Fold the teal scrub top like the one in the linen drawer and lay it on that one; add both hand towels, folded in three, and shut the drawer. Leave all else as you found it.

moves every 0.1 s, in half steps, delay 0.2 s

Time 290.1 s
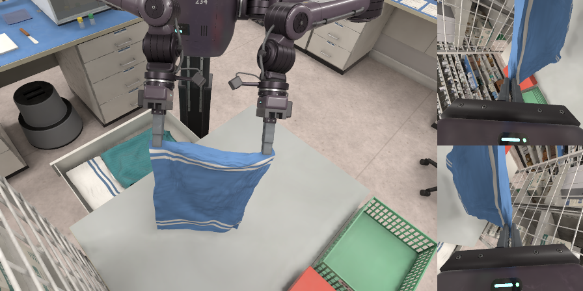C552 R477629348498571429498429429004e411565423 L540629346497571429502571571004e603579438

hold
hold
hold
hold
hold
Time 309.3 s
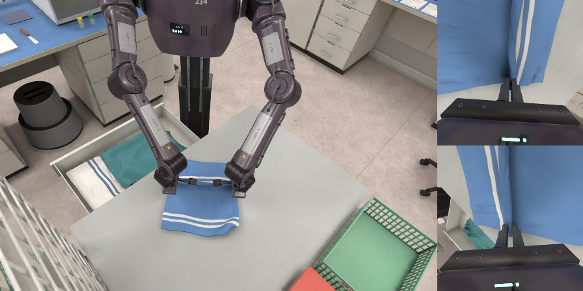C552 R474754397501593538497538408023e441638416 L539754395502593538503462593014e565634413

R499504475479500501500 L496504471481500502500
R500504469482500500500 L498502468481500502500
R497500465482500500500 L498500468482500500500
R496492467487500500500 L498492463485500499500
R496482467489500499510 L497482465488500501510
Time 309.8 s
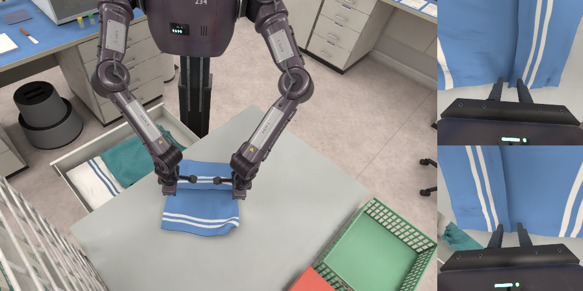C552 R474755389501598519497519402030e433636415 L539755387501598519503481598030e571632415

R496460462489500499500 L498460463490500502500
R497444465491500500500 L497444465491500500500
R496458480 L497458479
R497484496
hold
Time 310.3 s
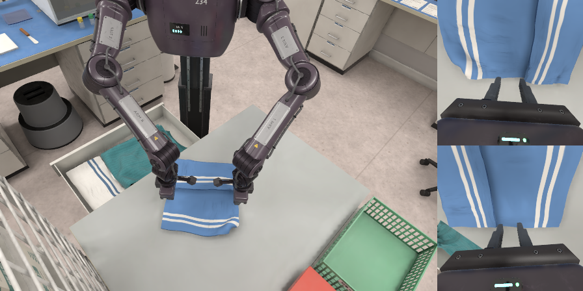C552 R474745380501599511497511401030e430629412 L539745377500599511503489599040e574627414

L499498502
hold
hold
hold
hold
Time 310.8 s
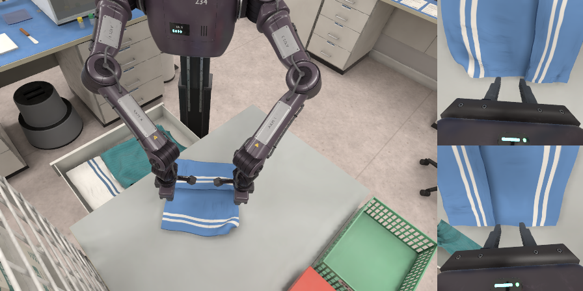C552 R474745380501599511497511401040e430629412 L539745378500599511503489599040e574627414

hold
hold
R499500502 L497498501
R500502500
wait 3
R498496504
hold
Re504502497 L499496502e495500496
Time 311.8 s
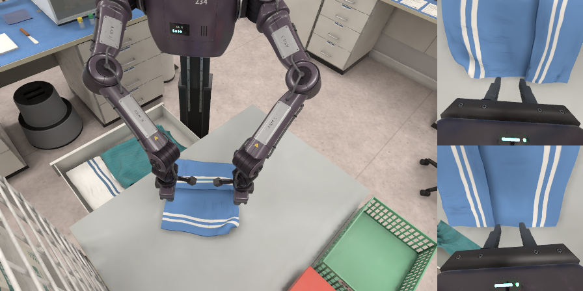C552 R474746379501599511497511401040e430630412 L538745377500599511503489599040e574627414

Re498506495 Le498504495
Re495510496 Le504510497
R497496501e493512496 Le505512498
Re491514496 Le505514498
Re491514496 Le507516499
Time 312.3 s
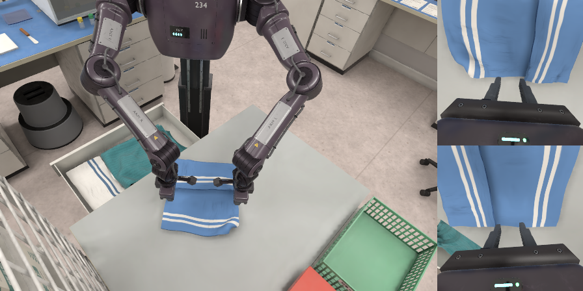C552 R474746379501599511497511401040e428631411 L538745377500599511503489599040e576628413

Re491514496 Le507516499
Re491516496 Le507518499
Re491518496 Le507520499
Re491518496 Le507520499
Re491520496 Le509522500
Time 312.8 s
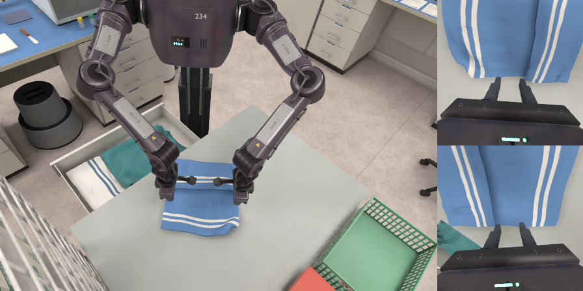C552 R474746379501599511497511401040e424635410 L539745377500599511503489599040e579632414

Re492520498 Le506522501
Re495518497 Le504520500
Re495518497 Le504520500
Re494522499 Le504524500
Re496520500 Le504522500
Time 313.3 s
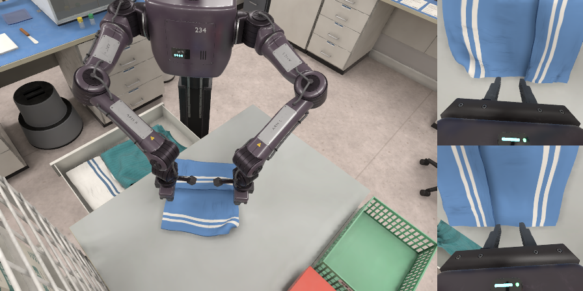C552 R474745379501599511497511401040e420640409 L539745377500599511503489599040e583637415

Re498518499 Le503518499
Re498516499 Le500518500
R498500504e501514498 L498500504e501518498
Re504510497 Le499512497
L499500502
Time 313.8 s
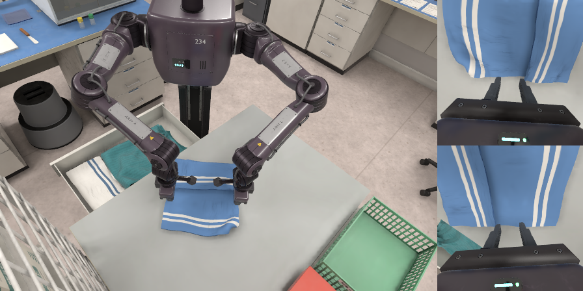C552 R474745379501599511497511401040e418644409 L538745377500599511503489599040e585642416

R499500502e504508500 Le495504496
hold
hold
hold
R500500491497500501500 L494498490
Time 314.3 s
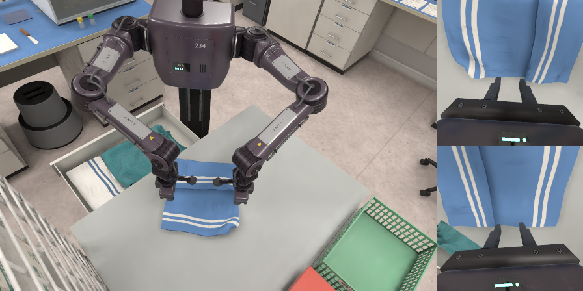C552 R474745379501599511497511401040e418645409 L538745377500599511503489599040e585642416

R504500478497500501503 L485500475498500499503
R506500465 L479500461
R508500457 L476500453
R509500453497500501500 L475500447497500501500
R511500454496500500503 L475500447
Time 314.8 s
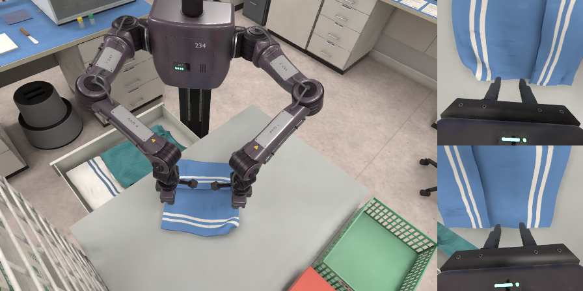C552 R475746373501599510497510401040e424645408 L535745370501599510503490599040e578643412

R510500456 L475500450496500500500
R509500455497500501500 L475500450496500498503
R509500453 L475500450498500499500
R509500455497500501500 L475500452497500501500
R506500465497500501503 L481500462
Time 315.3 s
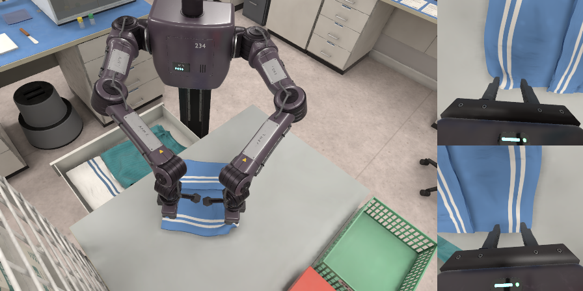C552 R479746360500600508497508400044e438648408 L529746355501600508503492600046e563646407

R503498479 L487498476
R502496492 L494498490498500499500
R499496502498500499500
R496498507
hold
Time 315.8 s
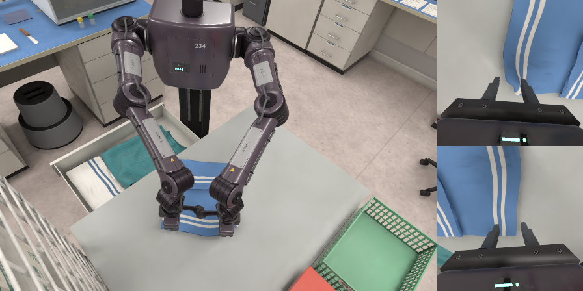C552 R481746351500600507497507400047e448650410 L525746347500600507503493600046e554648405

hold
hold
hold
R496498509 L501498507
hold
R496498509
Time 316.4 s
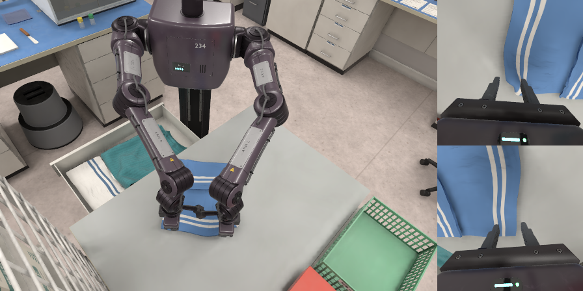C552 R481746352500600507497507400047e447650410 L525746347500600507503493600046e554648405

hold
hold
hold
R497504505 L500504504
R498512504500500500497 L498512504
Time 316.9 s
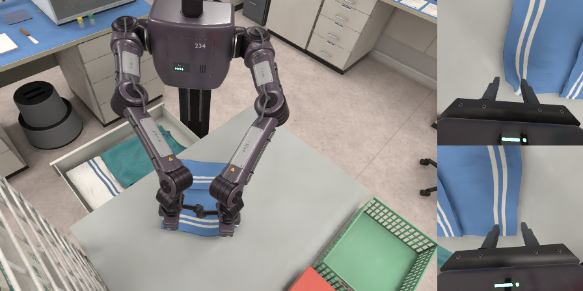C552 R480746352500600507497507400047e446650409 L525746347500600507503493600046e554648405

R498520504 L498520504
R496526503 L497524501500500500497
R496528503e531530513 L497526501
R496526503500500500496e532530516 L499526502
R497526501e531528515 L499526502
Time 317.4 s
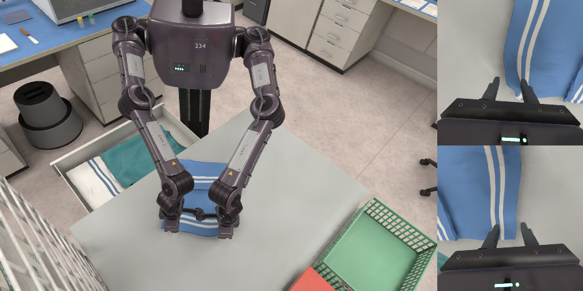C552 R480753351500600507497507400044e452655411 L525752347500600507503493600046e550652405

R496524503e522526513 L498526504
R496518505 L496520503
R496512507498500499494 L498512504498500499494
R496504509 L498504508500500500500
R497500512502500501495 L499502511502500501494
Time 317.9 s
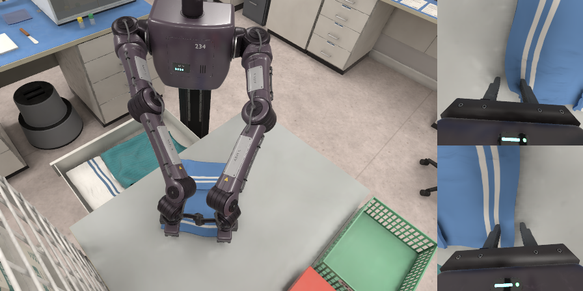C552 R480759350500600507497507400036e457660414 L525759346501600507503493600037e546657406

R497500514 L500502513503500499500
R498500513502500501494 L501502512503500499494
R497500514503500499500 L500502513
R496500513503500499491 L500502513502500501490
R497500514 L499502515504500500500
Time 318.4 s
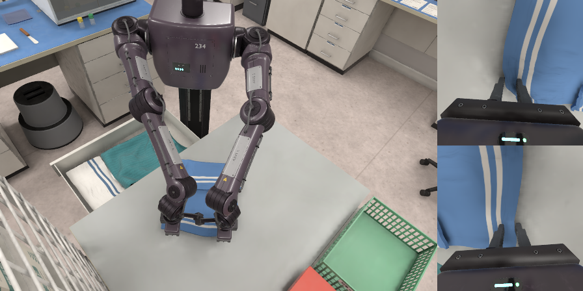C552 R480759352500600509497509400025e457661414 L525759347501600509503491600025e545657406

R496500513503500499496 L501502512503500499496
R495500515504500500500 L500502513503500499500
R497500514504500502493 L500502513502500501493
R497500516502500501493e495496497 L501500516502500501493
R497500514e487492494 L501502512
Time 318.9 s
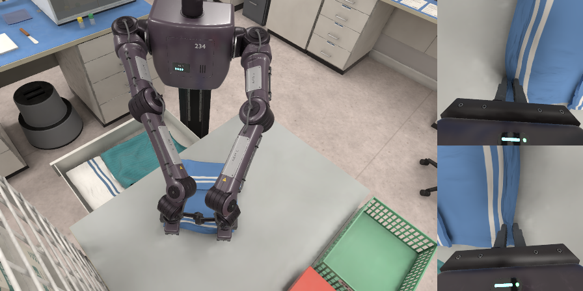C552 R480759353500599512497512401005e458661414 L525758349501599512503488599006e545657406

Re495498497
R497500512
L500500509500500500490
hold
L500502509
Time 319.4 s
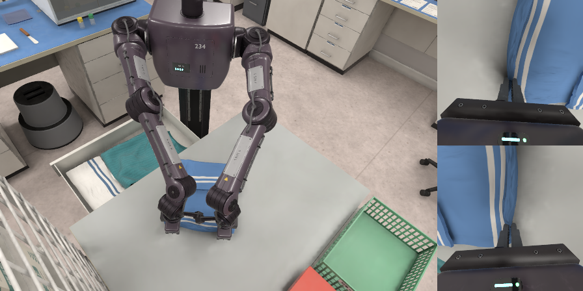C552 R480759354500599512497511401005e456659413 L525758350500599512503488599005e547656406

hold
R497500512 L500500509
R495494515498502499500 L501492512498500499500
R495480520497502501500 L501480516
R496464522495500502500 L502464519494500499500
R498454523491498500500e430466484 L502456523491500500500
R499452524491498500500 L501454525491500500500e551464505
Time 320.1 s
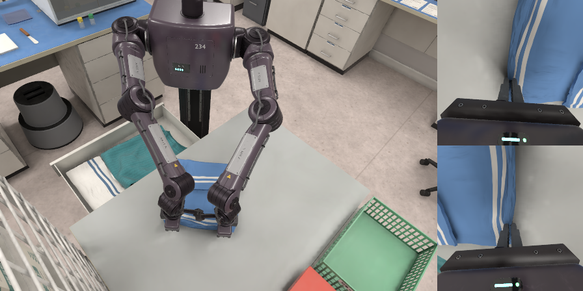C552 R480755356499600509496509400004e446653410 L525755352501600509503491600005e555653406

R500456527493500501500 L501456525491500500500
R501460530493500501500 L502458528491500500500
R502462532492500498500 L503460530493500501500
R501462534492500498500 L504464533493500501500
R500466536493500501500 L502468537491500500500
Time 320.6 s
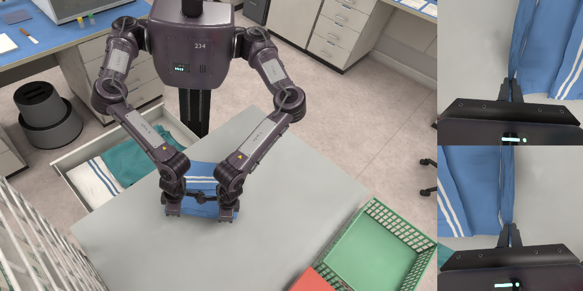C552 R481743363500600500497500400004e430644408 L525743359500600501503499600005e571644409

R501470538493500501500 L501470538491500500500
R502472541493500501500 L503472539493500501500
R501476543493500501500 L504474542493500501500
R503480544493500501500 L503478544492500498500
R503482544494500499500 L503480544492500498500
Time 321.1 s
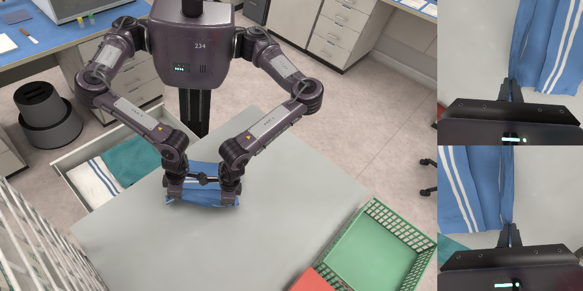C552 R482735373499600493497493400004e420639409 L526735369499600494503506600005e582640414

R502484546494500499500 L505482545493500501500e525488517
R502486546493500501500e492486503 L504486546493500501500
R504488546493500501500e495488502 L503490548493500501500
R503492548493500501500e497496501 L503494548492500498500
R503498548493500501500e504490500 L503498548492500498500
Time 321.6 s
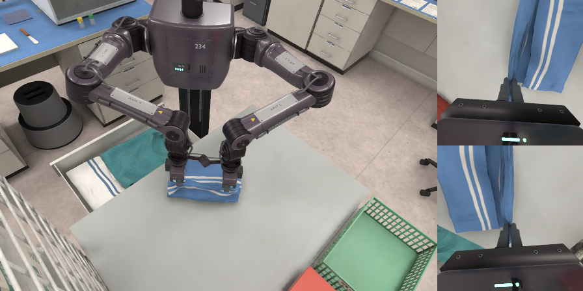C552 R483731385499599486497486401004e416637410 L527731381499599486503514599005e591638420

R501502547493500501500e504480500 L504500546493500501500
R501502547494500499500e509482500 L504500546493500501500
R503502548494500499500e507496499 L503502548491500500500
R504504546493500501500e515504496 L503504548491500500500
R502508546493500501500e520494496 L502508546491500500500
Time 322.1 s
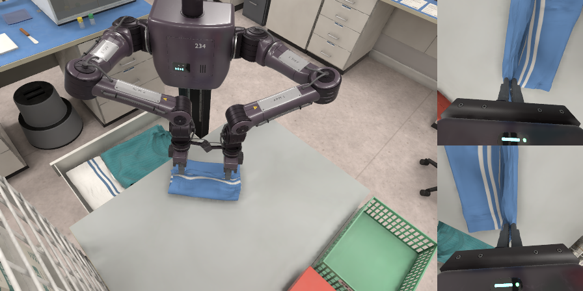C552 R484731398499598479497479402004e418633410 L528731394499598479503521598005e596638424

R502514546491500500500e529488496 L503514544492500498500
R501518543491500500500e533496496 L503518544492500498500
R502522541493500501500 L502520541491500500500
R501526538491500500500 L503526539491500500500
R500530536491500500500 L502528537489500499500
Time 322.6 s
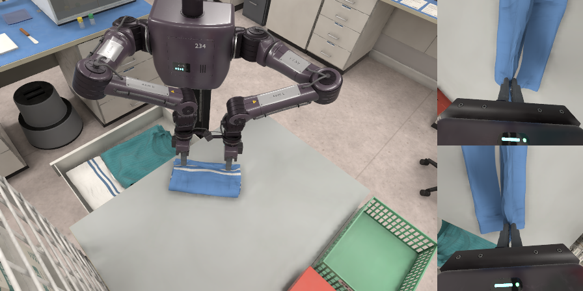C552 R485736410499596472497472404004e426633409 L529736406499596472503528596005e598642426

R500534531491500500500 L502534532489500499500
R500536527490500502500 L501536525490500502500
R501540521490500502500 L499540520490500502500
R501542516491500500500 L501540516489500499500
R497534510491500500500 L499534511491500500500
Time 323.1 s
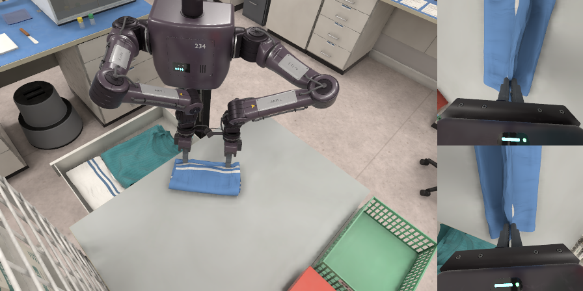C552 R486746417498593463497463407004e436641408 L530746413499593463503537593005e599649427

R496524507 L497522505
L498510504496500500500
R497502501
hold
hold
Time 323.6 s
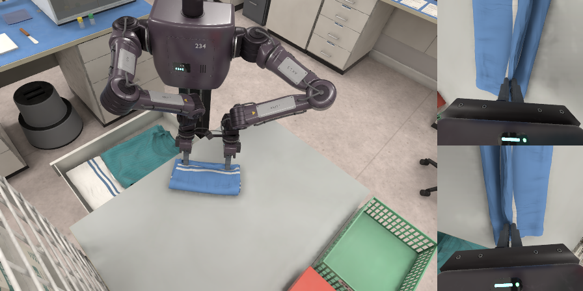C552 R486751418498591460497460409004e440646408 L530751415499591459503541591005e600653429

L499498502500500500500
hold
hold
R498500499
R499500497
hold
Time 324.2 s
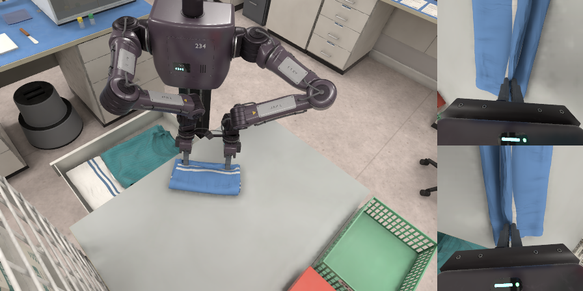C552 R486751418498591460497460409004e440646408 L530751415499591459503541591005e600653429

hold
R498504504504500500510e496494500 L498504504505500498510
R499508506512500499526 L499508506512500499525
R497510510516500499500 L499510511516500499500
R497508514521500499540 L499508515521500499539
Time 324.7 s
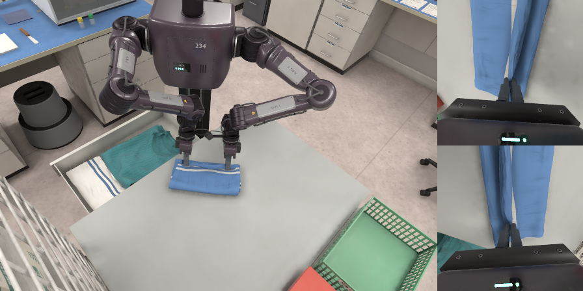C552 R486753418498593464497463407004e438645408 L530752415499593464503536593005e599653428

R500506518523500498500 L498504517522500500500e489490490
R500504518521500497526 L499502515522500500531
R499502515518500500500 L499502515519500498500
R499500511513500500500 L498500513514500498500
R499498506507500499500
